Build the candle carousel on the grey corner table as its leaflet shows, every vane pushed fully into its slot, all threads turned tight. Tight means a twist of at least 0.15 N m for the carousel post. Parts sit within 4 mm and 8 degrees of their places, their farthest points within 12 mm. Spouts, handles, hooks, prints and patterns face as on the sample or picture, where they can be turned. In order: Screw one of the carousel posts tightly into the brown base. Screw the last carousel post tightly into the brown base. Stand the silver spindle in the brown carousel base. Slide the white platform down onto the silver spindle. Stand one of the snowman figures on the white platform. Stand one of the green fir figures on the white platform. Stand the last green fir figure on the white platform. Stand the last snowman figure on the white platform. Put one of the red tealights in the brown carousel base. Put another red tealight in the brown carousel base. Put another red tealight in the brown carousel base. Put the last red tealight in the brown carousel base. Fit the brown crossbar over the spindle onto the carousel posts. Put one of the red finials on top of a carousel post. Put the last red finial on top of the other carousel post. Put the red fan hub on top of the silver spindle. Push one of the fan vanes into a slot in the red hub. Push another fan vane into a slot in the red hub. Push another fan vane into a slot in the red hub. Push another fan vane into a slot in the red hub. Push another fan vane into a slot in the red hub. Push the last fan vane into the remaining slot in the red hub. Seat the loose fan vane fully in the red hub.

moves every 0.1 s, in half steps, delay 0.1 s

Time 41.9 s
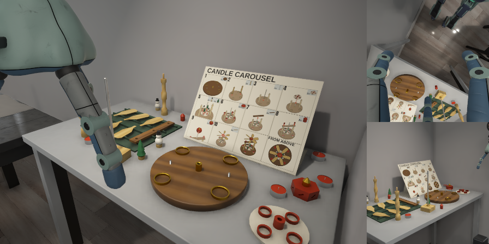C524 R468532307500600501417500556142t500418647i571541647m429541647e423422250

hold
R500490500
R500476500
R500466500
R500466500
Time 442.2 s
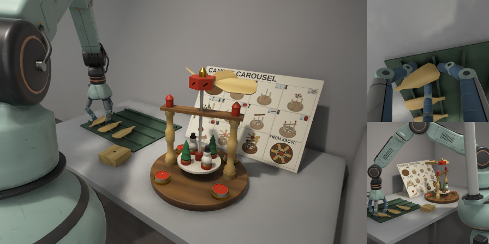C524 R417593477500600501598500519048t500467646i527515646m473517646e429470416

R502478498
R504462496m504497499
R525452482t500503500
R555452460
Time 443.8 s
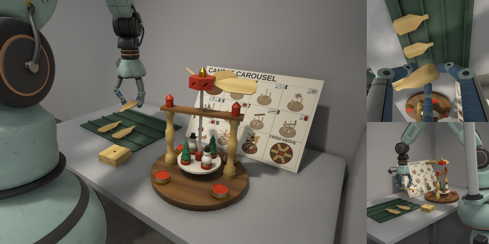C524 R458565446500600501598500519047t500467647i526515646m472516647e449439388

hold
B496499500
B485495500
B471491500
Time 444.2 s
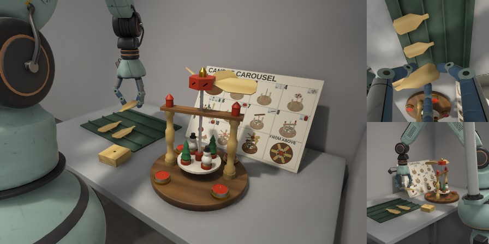C524 R457565445500600500598500519047t500467647i526515646m472516647e448439385

B458487500
B450484500
B449484499
B454485499
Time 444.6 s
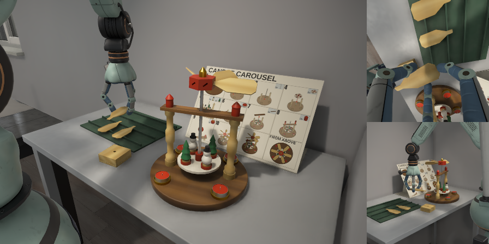C524 R451565423500600501598500519047t500467647i526515646m472516647e443439365

B464488500
B477493500
hold
hold
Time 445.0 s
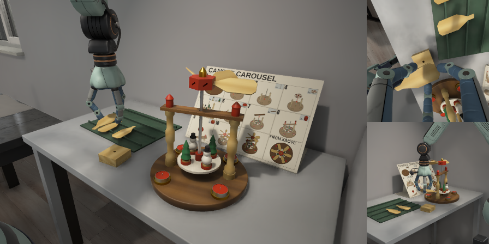C524 R448564411500600501598499518047t500467647i526515646m472516647e439439353

hold
hold
hold
hold
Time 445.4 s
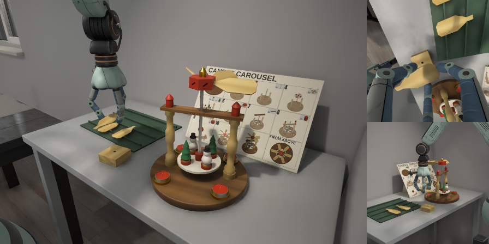C524 R448565413500600501598500518047t500467647i526515646m472516647e440439354

Rt500503499i498499500
hold
hold
R507492488500486498500
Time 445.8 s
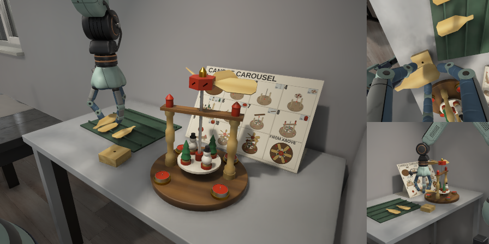C524 R448565413500600501598500518047t500467647i526515647m473516647e440439354

R516484475500468494500
R527474462499450492500
R534468450497436490500
R538466445495428488500
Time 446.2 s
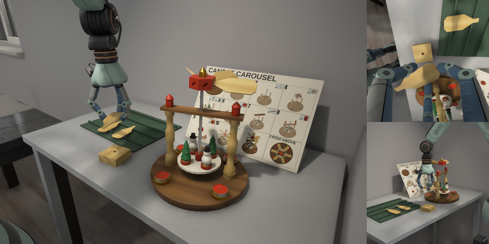C524 R454560405506600501586495551047t500467647i526515647m473516647e440434347

R541464443495426486500
R539464443493426485500
R541464443489426485500
R540462445487426485500
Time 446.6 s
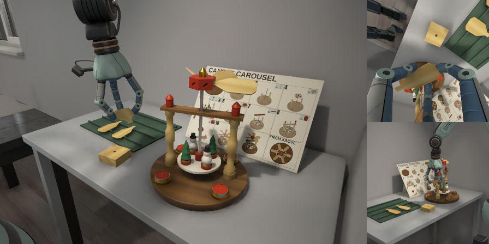C524 R463552392516599502544491589047t500467647i526515647m473516647e438427333

R540462445485428485500
R540464445485428487500
R544464445483426487500
R544464449481428484500
